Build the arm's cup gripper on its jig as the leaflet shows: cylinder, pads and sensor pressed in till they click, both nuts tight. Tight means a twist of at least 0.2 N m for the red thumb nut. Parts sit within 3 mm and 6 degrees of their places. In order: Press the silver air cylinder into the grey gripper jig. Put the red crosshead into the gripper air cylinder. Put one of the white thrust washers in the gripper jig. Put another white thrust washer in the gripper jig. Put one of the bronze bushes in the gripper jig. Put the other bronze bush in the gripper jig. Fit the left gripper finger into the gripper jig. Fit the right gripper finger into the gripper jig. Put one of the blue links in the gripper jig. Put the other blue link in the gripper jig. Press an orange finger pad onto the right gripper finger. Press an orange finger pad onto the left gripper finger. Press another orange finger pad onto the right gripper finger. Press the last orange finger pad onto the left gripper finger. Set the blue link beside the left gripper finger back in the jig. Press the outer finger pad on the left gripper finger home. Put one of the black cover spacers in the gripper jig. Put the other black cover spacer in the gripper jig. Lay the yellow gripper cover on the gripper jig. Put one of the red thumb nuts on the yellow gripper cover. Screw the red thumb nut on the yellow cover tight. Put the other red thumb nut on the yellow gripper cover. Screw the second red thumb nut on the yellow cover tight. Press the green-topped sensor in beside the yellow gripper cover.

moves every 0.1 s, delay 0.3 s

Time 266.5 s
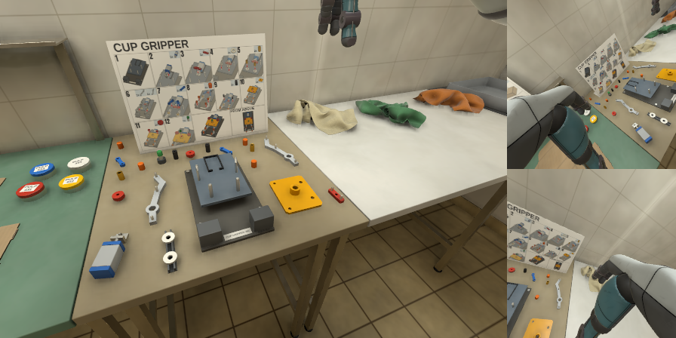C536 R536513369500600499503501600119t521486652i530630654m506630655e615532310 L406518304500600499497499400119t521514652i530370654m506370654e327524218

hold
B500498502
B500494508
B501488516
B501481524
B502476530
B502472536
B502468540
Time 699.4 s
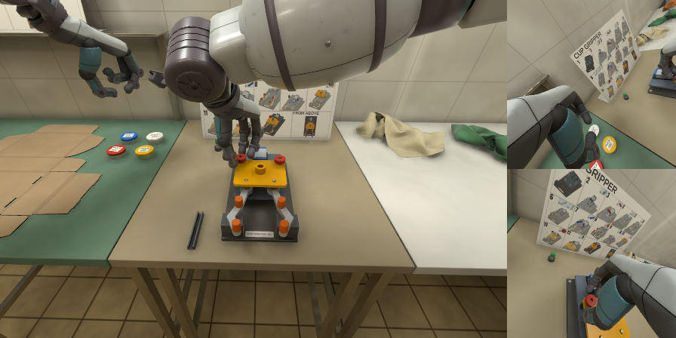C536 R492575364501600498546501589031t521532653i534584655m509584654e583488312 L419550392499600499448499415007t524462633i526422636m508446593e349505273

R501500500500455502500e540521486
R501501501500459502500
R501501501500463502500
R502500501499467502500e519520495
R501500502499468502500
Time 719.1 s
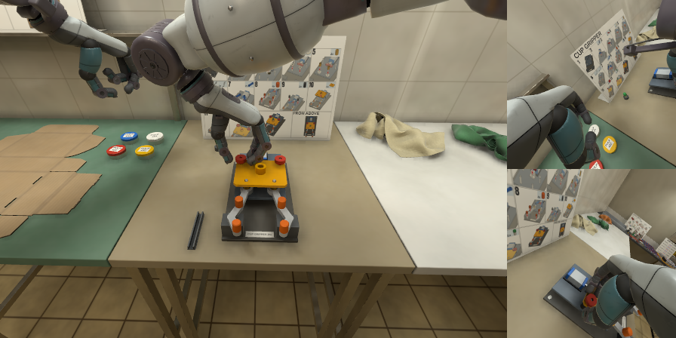C536 R492575365500600498597500523031t521532653i534584655m509584654e564483314 L419550392499600499448499415007t524462633i526422636m508446593e349505273

R501500500501446501500
R502501500501446502500
R502500500501446502500e561520483
R502500499500449502500
R502500500500454502500e544521485
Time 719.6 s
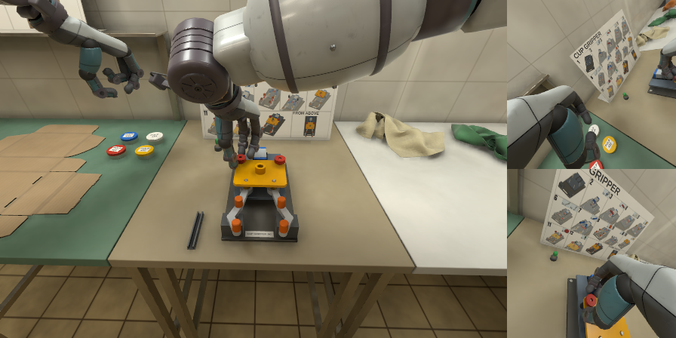C536 R492575364501600498543501591031t521532653i534584655m509584654e588490311 L419550392499600499448499415007t524462633i526422636m508446593e349505273

R502501501500458502500
R501500502500463502500
R501500501499466502500e519520495
R501500501499467502500
R501500501499468502500
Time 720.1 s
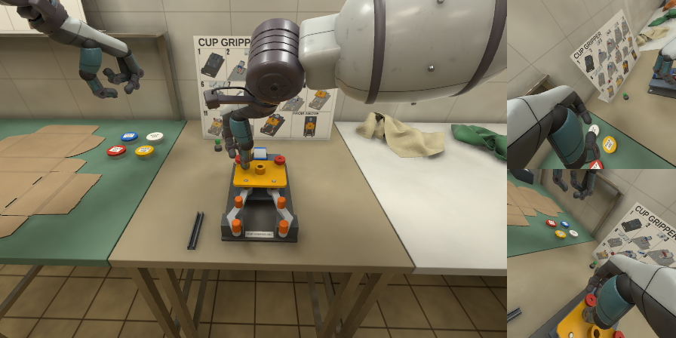C536 R493576364502600500449501586031t521532653i534584655m509584654e614503304 L419550392499600499448499415007t524462633i526422636m508446593e349505273

R501501502499468501500e505540508
R500501502499467501500
R501502502499466501500
R500501501499463500500
R499500500499461500500
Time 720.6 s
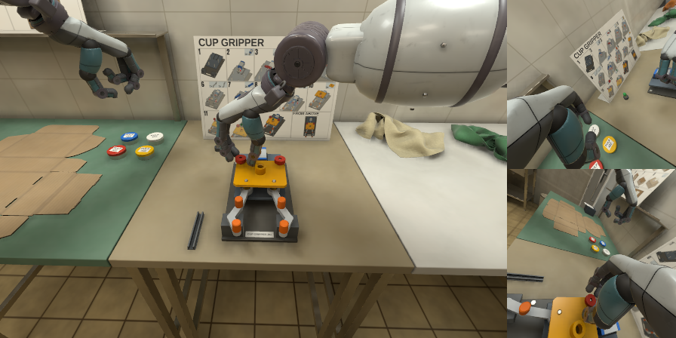C536 R493575365501600500411501546031t521532653i534584655m509584654e618514305 L419551393499600500448499415007t524462633i526422636m508446593e349505273

R499500501499457500500e468521521
R499501501499452500500
R498501501499449499500e450511525
R498501501499447498500e445501523
R498499500499446498500e440492522
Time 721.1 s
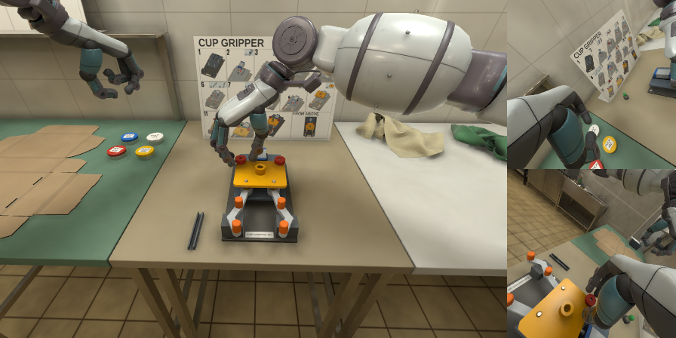C536 R493575365500600501403500477031t521532653i534584655m509584654e610530313 L419551393499600499448499415007t524462633i526422636m508446593e349505273

R498499500499446498500e442490517
R498500500500447498500e447481512
R499500499500450498500e454475508
R499499499500455497500e461461502
R499499499500464498500e469454498 Le500501500
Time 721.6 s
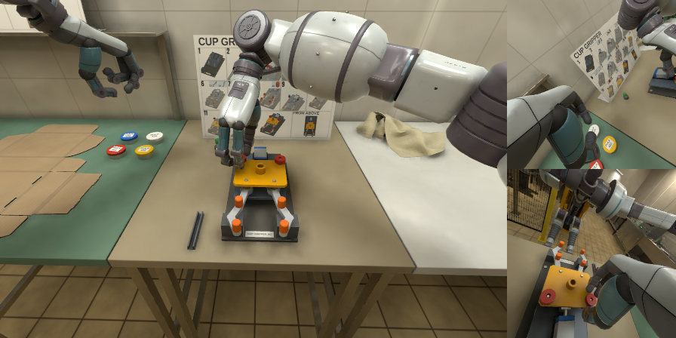C536 R492575365498600500474499403031t521532653i534584655m509584654e578529324 L419550392499600499448499415007t524462633i526422636m508446593e349505273

R500499500500475498500t500504500i500497500m500498501e477461496
R501500500500487498500t500506500i500495500m500496501
Rt500506500i500495500m500495500
Rt500505500i500495500m500494500
Rt500500499i500495500m501494500
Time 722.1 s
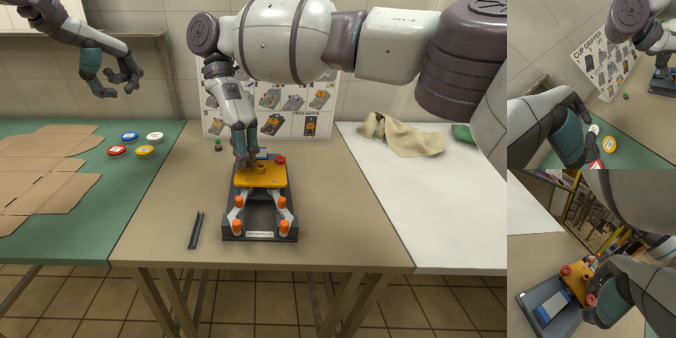C536 R492575365499600498537499407030t522533653i534583655m509584654e566513325 L419551392499600499448499415007t524462633i526422636m508446593e349505273

Rt500499500i500495500m501498500
Rt500504499i500499500m500498499
Rt501513497i499496498m499495497
Rt502518495i499494497m499493496
Rm500493497
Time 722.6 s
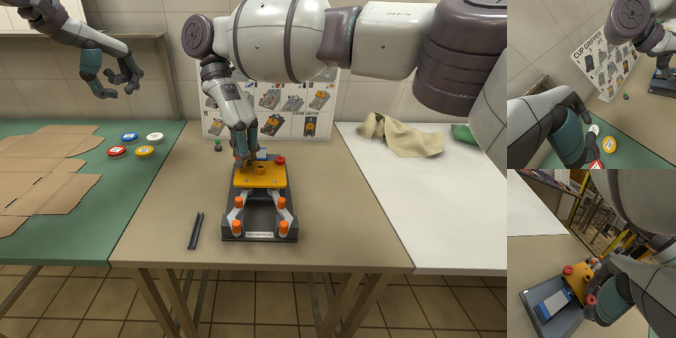C536 R492575365500600499540499408019t521537653i534576655m509578655e564512324 L419551393499600499448499415007t524462633i526422636m508446593e349505273

Rt502515496
hold
Rt502515496i498493498
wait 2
R500499500500511500500
R500500500500524500500e513501498
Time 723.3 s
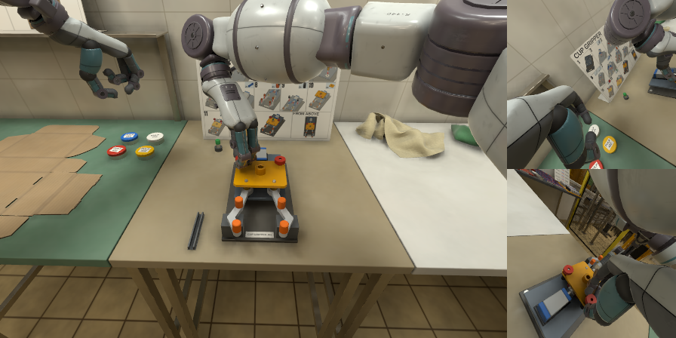C536 R492576365500600499540499408016t521540653i534576654m509577654e564513324 L419551393499600499448499415007t524462633i526422636m508446593e349505273

R501500500500538501500i499493498e525500496
R501500500500548501500t501514496e536500494
R501500500500553501500t501515496i499492498m499492497e546498490
R501500500500554501500t502517495m499491497
R502500500500554502500t502519494i498490497m499490496e556492481
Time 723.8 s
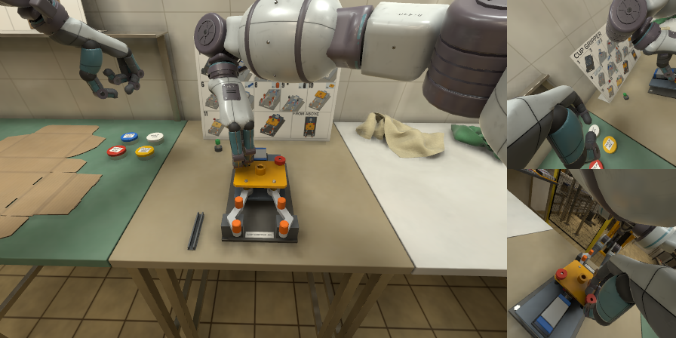C536 R492575365500600499508499400016t522540653i534576654m509577654e570512324 L419550392499600499448499415007t524462633i526422636m508446593e349505273

R501500500500554502500t502520493i498489496e554486477
R501500500500554502500e550478473
R501500500500554502500
R501499499501551502500e532464470
R500499499501547502500e517451469
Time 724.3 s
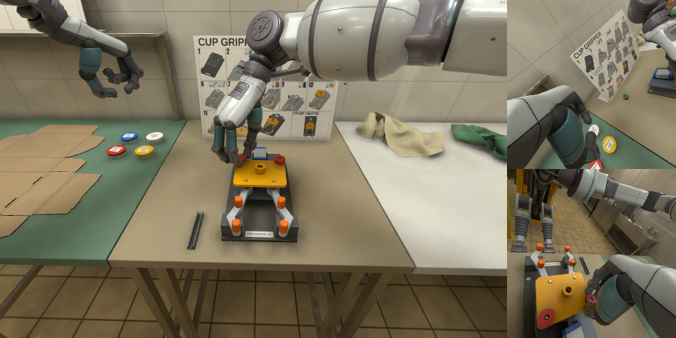C536 R492575365502600499421501439015t522541653i534576655m509576654e594508316 L419550392499600499448499415007t524462633i526422636m508446593e349505273

R500499500501538502500
R500499500501526501500
R500499500501519500500e486461484
R499499500501518500500
R499499500501518500500
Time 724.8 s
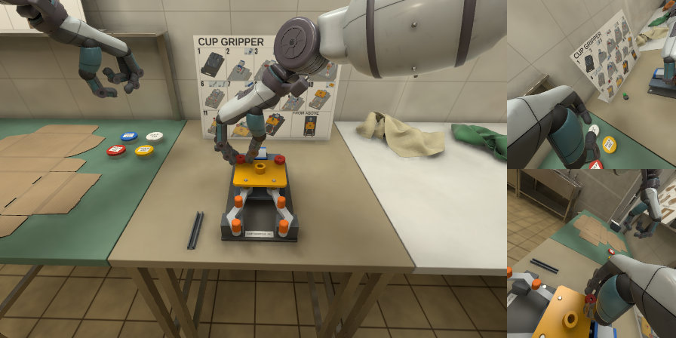C536 R493575365500600498403501523015t522540653i534576654m509576654e606487301 L419550392499600499448499415007t524462633i526422636m508446593e349505273

R500499500501517500500e478468486
R500499500501517499500e490484492
R500499500500518500500e499495497
R500499500500518500500t501520494i498490497m500492497e501498498
R500499500501518500500e498498499
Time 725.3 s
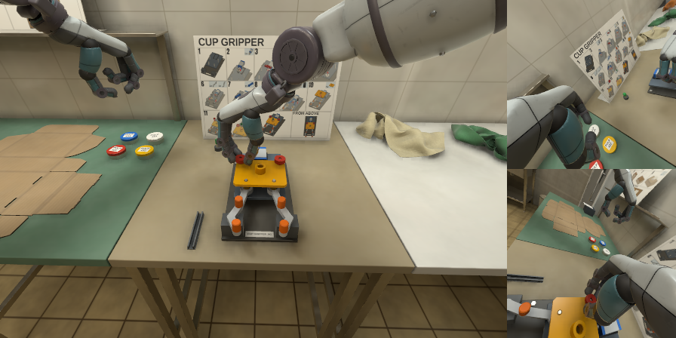C536 R493575365500600499416501555015t522540653i534576654m509576654e597467293 L419550392499600499448499415007t524462633i526422636m508446593e349505273

R500499500501518500500e497499500
R500499500500519500500e495497500
R500500500500523500500e495502504
R499500501500529499500e497510510
R499500501500533499500e497518516
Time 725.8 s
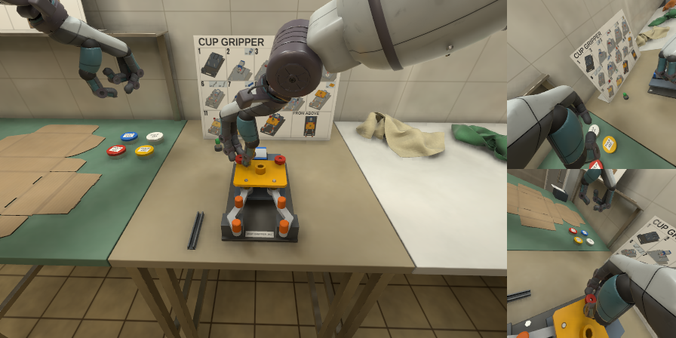C536 R493575365500600499439500579015t522540653i534576654m509576654e596466292 L419550392499600499448499415007t524462633i526422636m508446593e349505273

R499500501500538500500e493524522
R499500501500544500500e483525526
R499500501500548499500e471526529
R499500501500550498500e469538534
R499500501499552498500e464536532
